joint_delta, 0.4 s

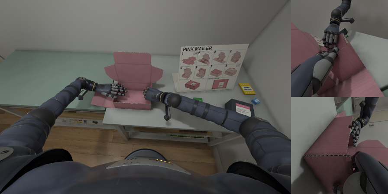R joints 41 34 -77 101 20 -27 -19, 515 -4 848, 67 8 -74, 0 99 11, 17, tips 14 33 123, 21 66 125, 4 63 125, -12 61 122, -28 63 109. L joints 36 38 -46 50 123 -81 -105, 498 237 812, -6 -47 -88, -2 88 -47, 28, tips 52 -104 76, 26 -141 101, 4 -153 102, -17 -145 97, -40 -124 84. Torso joints 761. Base. Head 4 58. Camera 114 2 1458, 53 3 -85, 6 -100 0

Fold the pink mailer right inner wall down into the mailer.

R511482483470505487488483t503515495i499488496m500494498r500498500l500499500 L502486492468487500484505t502505506i500497496m500500500l501504504 T499 B500500500 E499499
